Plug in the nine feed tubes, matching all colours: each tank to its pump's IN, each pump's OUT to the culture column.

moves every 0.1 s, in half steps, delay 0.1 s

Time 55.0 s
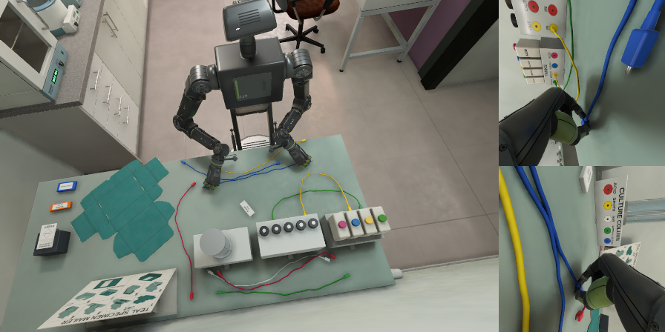C565 R427792357432572484524500403000t515537624i516559625m507544563r490541557l478541551e396758439 L562792388568572515478500598002t515465624i516440624m507455563r490457556l478458551e561768470

R528442495500486500500t502513495i501486494l500501499 L504466478500516500500t501491497i501509497m500500499l501500500
R543442495500476500500t503509497i497489496 L508464473500526500500t501492498r500499499l500500499
R556446493500470500500t505510497i498489496 L515466469499534502500r500499499
R565452489500468500500 L518468466499536502500
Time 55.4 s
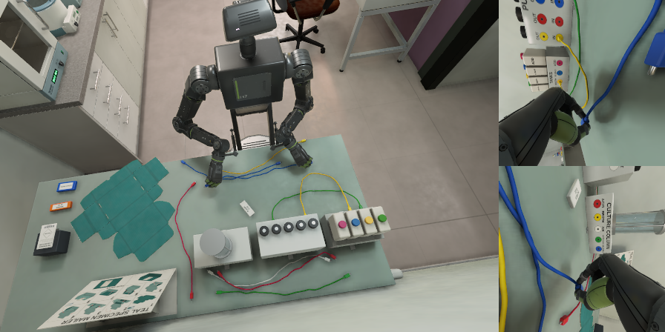C565 R433781356435572476534500406000t513537624i517559625m507545563r490543556l478542551e396757435 L563786383569572507490500600001t515464623i516441624m507455563r490457557l478458551e564768467

R572458487500468500500i502489496e518502457 L518472464500536500500t502488496i502511497
R575466486500468500500e523502455 L521476460500536500500t501486495i502514496
R578474482500468500500 L524478459500536500500t502483494i503516494
R578478482500468500500t502513496i501488496 L524480459500536500500t502481492i503519492
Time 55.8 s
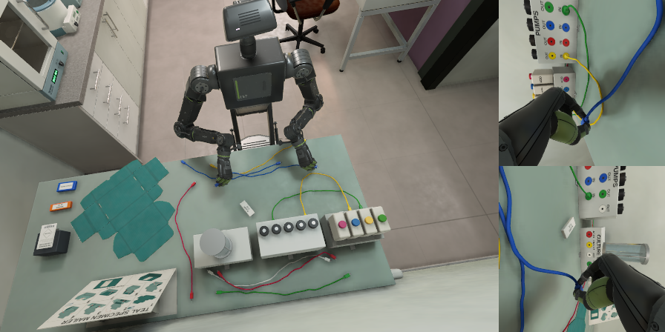C565 R449772352442572461556500417001t515536624i516559625m507545563r490543556l478542550e400758427 L567780374568572488518500598001t515464623i516441625m507455563r490457556l478459551e577764465

R578482482500468500500t502512496i501490497 L524484459500536500500t503478491i504521491
R576486480501468498500t503513495i502489496 L524486459501536502500t503477490i504522490
R577490478501468498500t503515495i503485495 L526490459501536502500
R577492478501468498500t503518493i503482493 L526490458500536500500
